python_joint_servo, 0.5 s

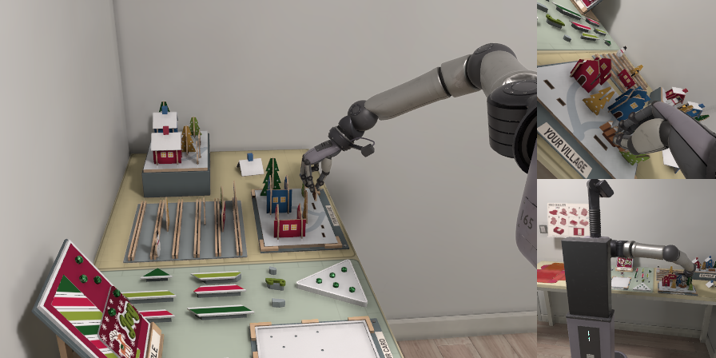R joints 75 113 72 85 -38 -30 -63, 296 -572 61, 6 1 -100, 100 0 6, 0, tips 13 33 105, 21 44 106, 6 44 106, -9 36 47. Torso joints 796. Base. Camera 530 537 614, -10 -90 -43, -99 11 1
arm.servo_j([1.315, 1.968, 1.254, 1.482, -0.659, -0.528, -1.099])
arm.gripper.move(0.000)
arm.move_thumb(0.013, 0.033, 0.105)
arm.move_index(0.021, 0.044, 0.106)
arm.move_middle(0.006, 0.044, 0.106)
arm.move_ring(-0.009, 0.036, 0.047)
torso.move(0.796)
base.move(0.000, 0.000, 0.000)

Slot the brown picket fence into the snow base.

arm.servo_j([1.356, 1.946, 1.186, 1.456, -0.624, -0.510, -1.148])
arm.move_thumb(0.014, 0.044, 0.101)
arm.move_index(0.019, 0.038, 0.104)
arm.move_middle(0.005, 0.038, 0.103)
arm.move_ring(-0.009, 0.035, 0.048)
